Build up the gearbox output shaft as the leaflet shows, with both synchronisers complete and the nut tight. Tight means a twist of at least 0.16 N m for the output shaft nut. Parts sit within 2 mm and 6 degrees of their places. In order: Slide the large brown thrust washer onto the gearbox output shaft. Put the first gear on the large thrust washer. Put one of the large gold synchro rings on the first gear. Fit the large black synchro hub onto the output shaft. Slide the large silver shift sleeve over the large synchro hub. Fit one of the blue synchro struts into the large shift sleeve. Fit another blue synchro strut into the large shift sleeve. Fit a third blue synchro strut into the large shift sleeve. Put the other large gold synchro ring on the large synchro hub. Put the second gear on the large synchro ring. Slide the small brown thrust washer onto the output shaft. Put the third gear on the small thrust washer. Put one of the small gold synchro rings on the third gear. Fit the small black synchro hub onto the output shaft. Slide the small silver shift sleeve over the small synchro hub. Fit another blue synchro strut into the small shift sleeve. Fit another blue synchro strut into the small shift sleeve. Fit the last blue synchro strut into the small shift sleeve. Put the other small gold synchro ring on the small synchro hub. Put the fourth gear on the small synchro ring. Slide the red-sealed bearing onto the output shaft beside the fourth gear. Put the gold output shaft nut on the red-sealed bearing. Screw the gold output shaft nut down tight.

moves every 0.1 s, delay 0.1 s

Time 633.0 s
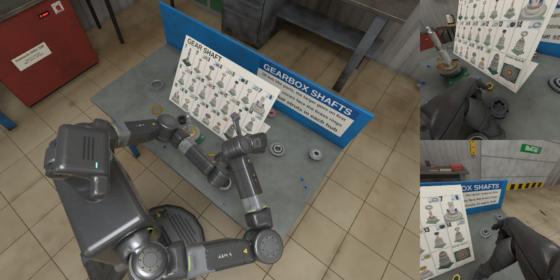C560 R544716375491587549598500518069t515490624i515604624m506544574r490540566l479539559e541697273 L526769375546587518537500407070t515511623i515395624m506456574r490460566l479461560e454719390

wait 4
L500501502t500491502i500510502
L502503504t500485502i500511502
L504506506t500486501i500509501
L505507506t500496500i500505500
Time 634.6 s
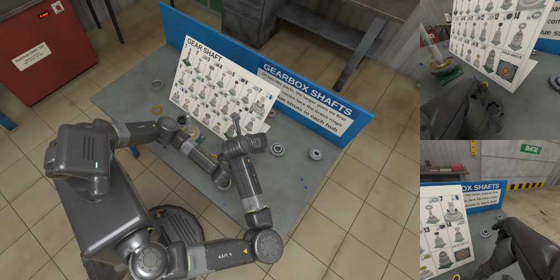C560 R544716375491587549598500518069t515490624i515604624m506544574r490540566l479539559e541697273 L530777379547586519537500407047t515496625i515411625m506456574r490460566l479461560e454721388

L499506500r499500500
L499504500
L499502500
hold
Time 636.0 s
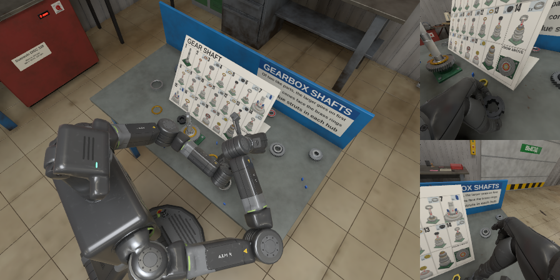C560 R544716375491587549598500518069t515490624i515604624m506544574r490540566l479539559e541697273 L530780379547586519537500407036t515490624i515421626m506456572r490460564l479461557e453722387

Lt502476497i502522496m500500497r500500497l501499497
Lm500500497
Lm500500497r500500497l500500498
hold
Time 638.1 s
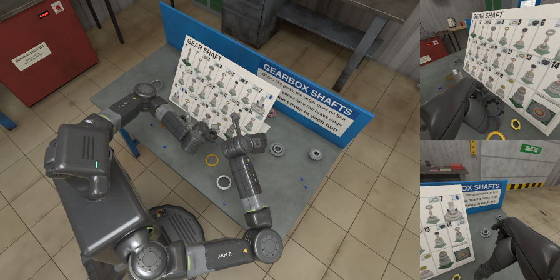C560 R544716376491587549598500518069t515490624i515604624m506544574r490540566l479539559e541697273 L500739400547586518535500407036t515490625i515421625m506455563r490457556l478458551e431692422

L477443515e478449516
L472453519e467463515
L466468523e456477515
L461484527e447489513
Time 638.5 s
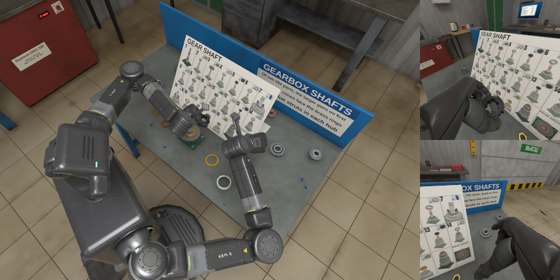C560 R544716376491587549598500518069t515490624i515604624m506544574r490540566l479539559e541697273 L490718407547586518536500407036t515490625i515421625m506455563r490457556l478458551e418676428

L462498527e446498509
L469508522e453503506
L480513513e470506502
L491515505e486505501
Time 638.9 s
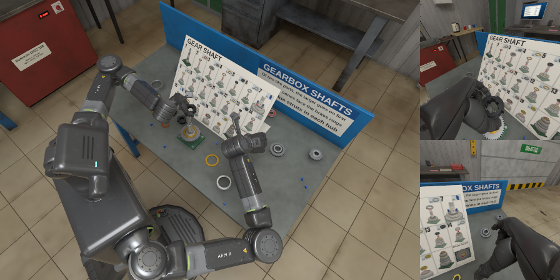C560 R543715376491587549598500518069t515490624i515604624m506544574r490540566l479539559e541697273 L476719417547586518536500407036t515490625i515421625m506455563r490457556l478458551e400677431

L498511500e495504501
L500505499
hold
hold
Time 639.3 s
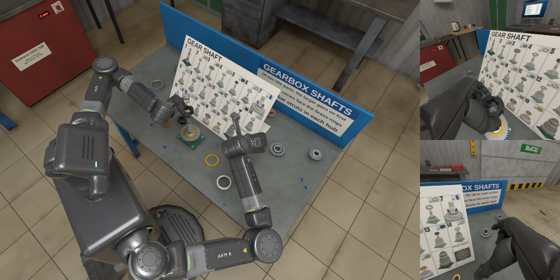C560 R544716376491587549598500518069t515490624i515604624m506544574r490540566l479539559e541697273 L475723418547587518536500407036t515490625i515421625m506455563r490457556l478458551e399678431

hold
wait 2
L500497497
hold
L500498497500501500500
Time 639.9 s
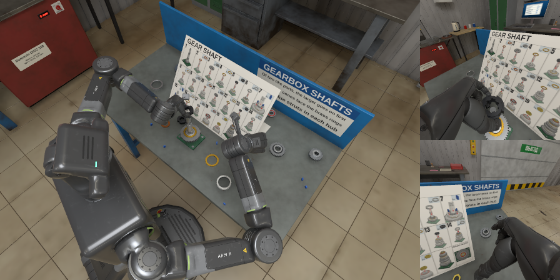C560 R544716376491587549598500518069t515490624i515604624m506544574r490540566l479539559e541697273 L475723418547587518536500407036t515490625i515421625m506455563r490457556l478458551e399678431

L500498498
hold
hold
L500505499
L500513499
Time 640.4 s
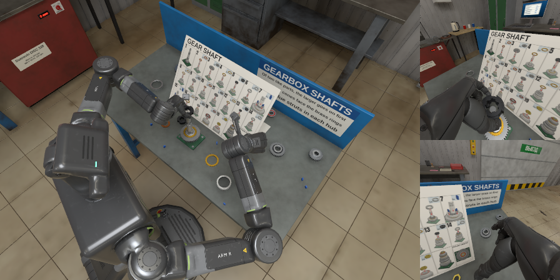C560 R544716376491587549598500518069t515490624i515604624m506544574r490540566l479539559e541697273 L475723418547587517535500406036t515490625i515421625m506455563r490457556l478458551e399678431

L500522498
L499527498
L499530498
L499528499e504510498
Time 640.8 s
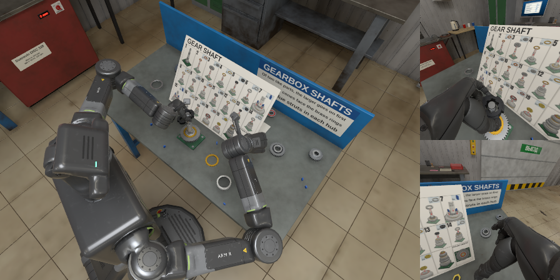C560 R544716376491587549598500518069t515490624i515604624m506544574r490540566l479539559e541697273 L475733418547587517535500406036t515490625i515421625m506455563r490457556l478458551e399683430

L499521499
L500513499
L499508498500499500500
L499506498
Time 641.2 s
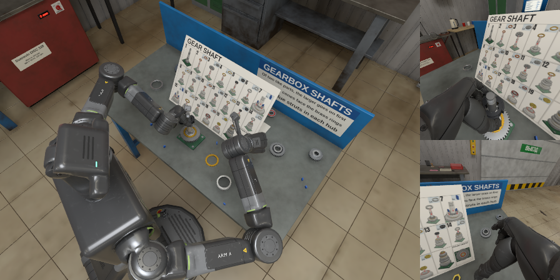C560 R544716376491587549598500518069t515490624i515604624m506544574r490540566l479539559e541697273 L475742418547587517535500406036t515490625i515421625m506455563r490457556l478458551e400686430

L499505498
L500504499
L500502499
hold
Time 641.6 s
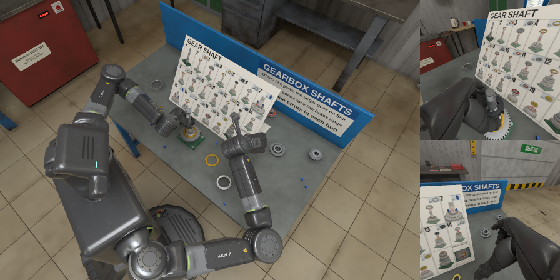C560 R544715376491587549598500518069t515490624i515604624m506544574r490540566l479539559e541697273 L475744418547587518536500407036t515490625i515421625m506455563r490457556l478458551e401687430

hold
hold
L499505498
L499512498
L499521498
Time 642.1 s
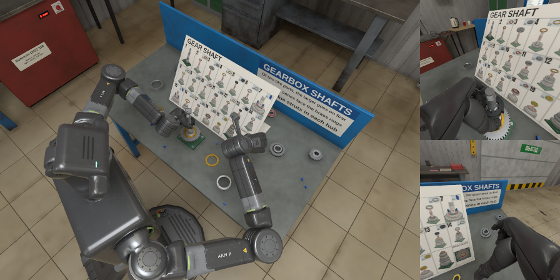C560 R544715376491587549598500518069t515490624i515604624m506544574r490540566l479539559e541697273 L475746418547587518536500407036t515489625i515421625m506455563r490457556l478458551e401688429

L500526499
L500528499
L499526498
L499519498
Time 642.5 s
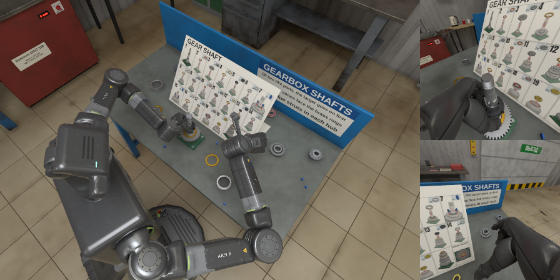C560 R544716376491587549598500518069t515490624i515604624m506544574r490540566l479539559e541697273 L475757418547587518536500407036t515489625i515421625m506455563r490457556l478458551e402694428

L500512499e499511497
L500507499e497511497
L500505499t502482498i502517497e497509497
L499503499t501494500i501506500
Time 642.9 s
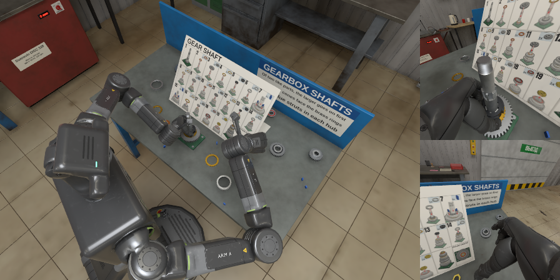C560 R544715376491587549598500518069t515490624i515604624m506544574r490540566l479539559e541697273 L475763418547587518536500407036t515489625i515421625m506455563r490457556l478458551e401698427

Lt500501500i500499500
Lt500501500i500499500
Lt500502500i500499500
Lt500502500i500498500
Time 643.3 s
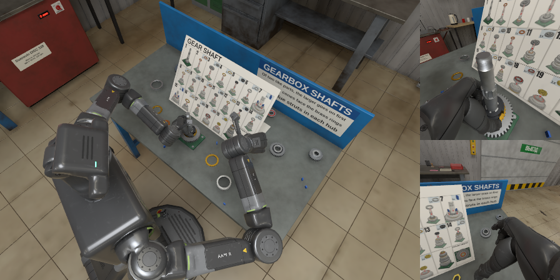C560 R544716376491587549598500518069t515490624i515604624m506544574r490540566l479539559e541697273 L475764418547587518536500407040t515492625i515418626m506455563r490457556l478458551e401699427

Lt500505500i500493500m500500502r500501501l500501501
Lt500508500i500490500m500501505r500501502
Lt500505500m500500506r500502506l501502505
Lm500500506r500501504l501501504
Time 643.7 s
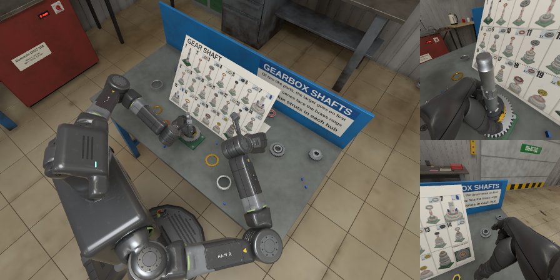C560 R544716376491587549598500518069t515490624i515604624m506544574r490540566l479539559e541697273 L475764418547587518536500407051t514499625i515409626m506456568r490458558l478460553e401698427

Lm500500506r500503504l501502504
Lr500501505l501501503
hold
Ll500500502
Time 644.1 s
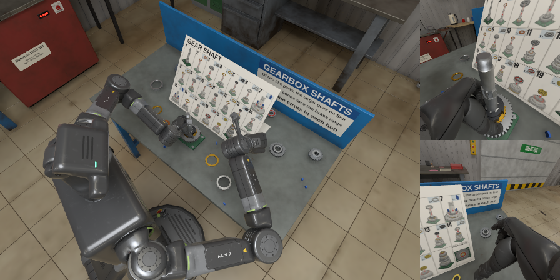C560 R544716376491587549598500518069t515490624i515604624m506544574r490540566l479539559e541697273 L475764418547587518536500407051t515499625i515408626m506456573r490460564l479461558e401698427

Lm500500501
Lr500500501l500500501
L499496498l500499501
L496490497
L489487495
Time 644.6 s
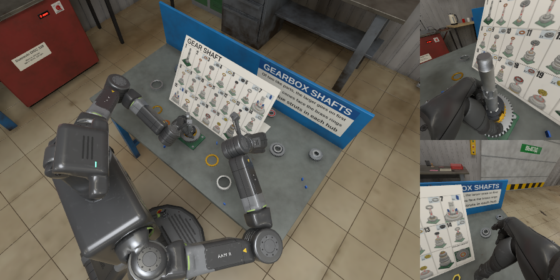C560 R544716376491587549598500518069t515490624i515604624m506544574r490540566l479539559e541697273 L474762417547587518536500407051t515499625i515408626m506456574r490460566l479461559e401698427

L479490492
L472493489
L468495488
L472496489
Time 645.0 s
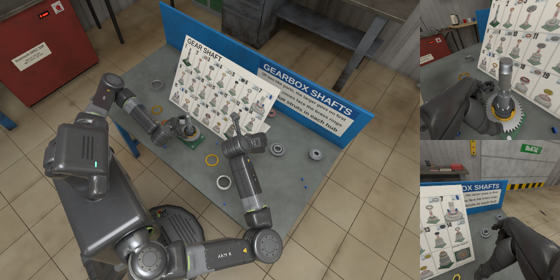C560 R543715376491587549598500518069t515490624i515604624m506544574r490540566l479539559e541697273 L464759414547587518536500407051t515499625i515408626m506456574r490460566l479461559e393697427

L479497491
L488497495e494496501
L495498497
hold
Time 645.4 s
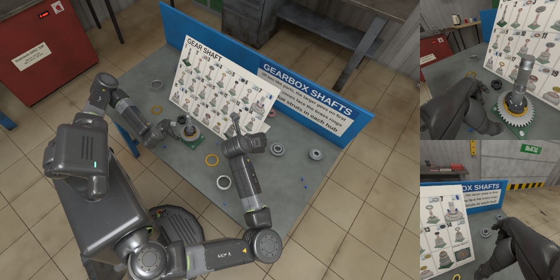C560 R543716376491587549598500518069t515490624i515604624m506544574r490540566l479539559e541697273 L458758412547587518536500407051t515499625i515408626m506456574r490460566l479461559e390696427

L500499499
hold
hold
Le493509497
Le487518493
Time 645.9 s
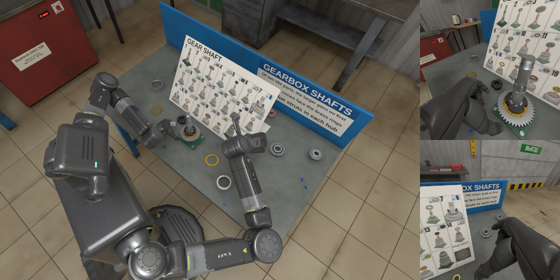C560 R544715376491587549598500518069t515490624i515604624m506544574r490540566l479539559e541697274 L459758412547587518536500407051t515499625i515408626m506456574r490460566l479461559e389697427

Le484521491
Le485521490
Le486521489
Le486523487
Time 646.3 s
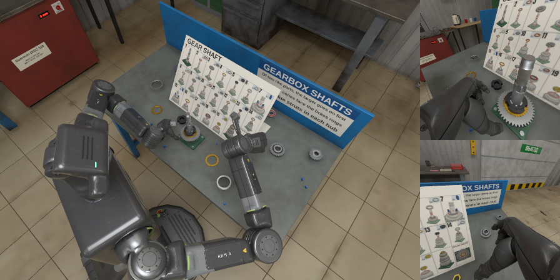C560 R543715376491587549598500518069t515490624i515604624m506544574r490540566l479539559e541697274 L458759412547587517536500407051t515499625i515408626m506456574r490460566l479461559e383706423

Le486522486
Le487523485
Le488523484
Le488525482
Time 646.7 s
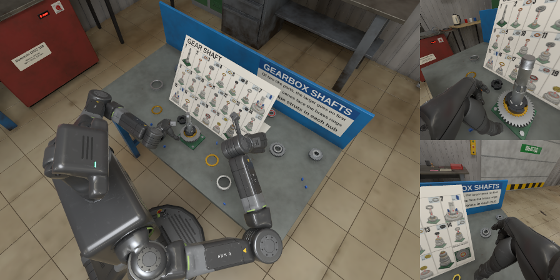C560 R543716376491587549598500518069t515490624i515604624m506544574r490540566l479539559e541697273 L458759412547587517536500407051t515499625i515408626m506456574r490460566l479461559e378715417

Le488525480
Le488526477
Le489527474
Le490529471
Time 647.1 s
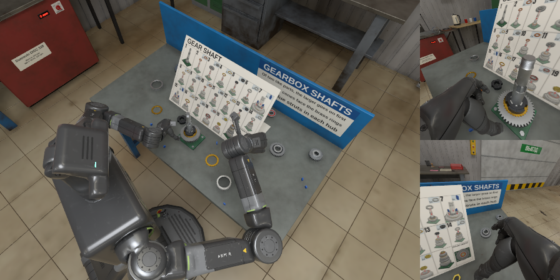C560 R543715376491587549598500518069t515490624i515604624m506544574r490540566l479539559e541697273 L458758412547587517536499407051t515499625i515408626m506456574r490460566l479461559e373725408

Le492529469
Le493530465
Le495529462
Le497529458
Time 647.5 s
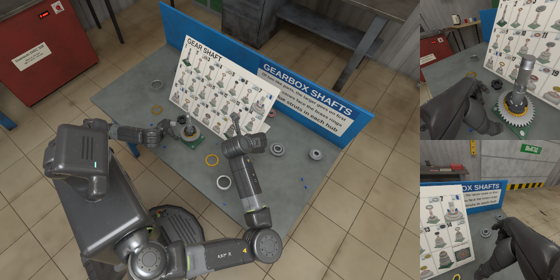C560 R543715376491587549598500518069t515490624i515604624m506544574r490540566l479539559e541697273 L458758412547587517536499407051t515499625i515408626m506456574r490460566l479461559e370737394

Le500528455
Le503527452
Le507525451
Le510522450
